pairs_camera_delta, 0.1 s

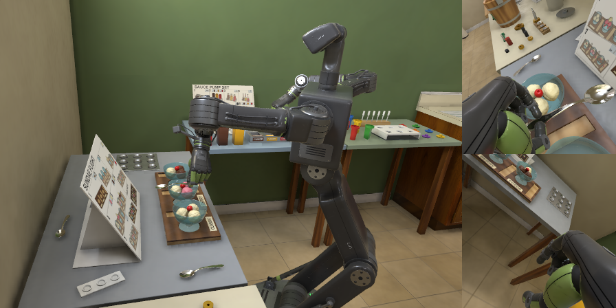R 238 -162 1744, -8 92 38, -95 4 -30, 29, tips 15 16 125, 15 77 126, 6 43 74, -10 40 66, -22 39 59. L -150 115 1257, -32 90 30, -22 -38 90, 0, tips 18 -34 106, 19 -55 108, 7 -45 64, -10 -42 57, -22 -41 52. Base. Camera 722, 8 -92 -38

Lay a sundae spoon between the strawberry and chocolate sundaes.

R: position x=-1 y=+1 z=+0 grip=-1 thumb thumb_x=+0 thumb_y=+0 thumb_z=+0 index index_x=+0 index_y=+1 index_z=+0 middle middle_x=+0 middle_y=+0 middle_z=-1 ring ring_x=+0 ring_y=+0 ring_z=+0 little little_x=+0 little_y=+0 little_z=+0 | L: position x=-8 y=-20 z=+52 rotation rx=+0.5 ry=-0.7 rz=-0.3 grip=-1 thumb thumb_x=+1 thumb_y=-7 thumb_z=-4 index index_x=+2 index_y=+7 index_z=-4 middle middle_x=+0 middle_y=+0 middle_z=-1 ring ring_x=+0 ring_y=-1 ring_z=-1 little little_x=+0 little_y=+0 little_z=-1 | base forward=+0 left=+0 turn_left=+0.0
